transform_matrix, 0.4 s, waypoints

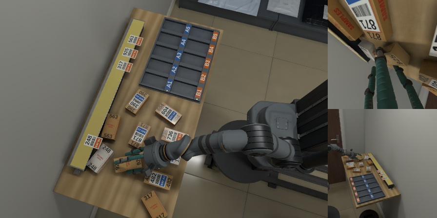R 688 248 -15, 79 18 -58, -57 -13 -81, 69. Camera 516 374 1028, 3 -34 -94, -99 -10 0
matrix: 0.221 -0.570 0.791 0.688 -0.975 -0.129 0.179 0.248 -0.001 -0.811 -0.585 -0.015; gripper: 0.069

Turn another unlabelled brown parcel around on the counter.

matrix: 0.226 -0.567 0.792 0.688 -0.974 -0.131 0.184 0.249 0.000 -0.813 -0.582 -0.022; gripper: 0.065
